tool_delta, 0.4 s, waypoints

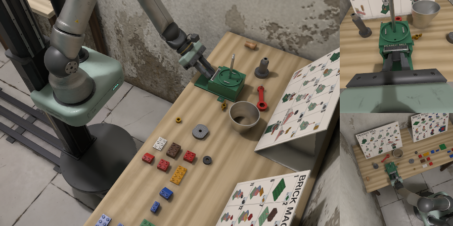R 127 934 853, 69 59 -42, -52 0 -85, 21. Camera 1765, -2 82 58, 100 3 0

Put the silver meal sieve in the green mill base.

R512500515500500500479
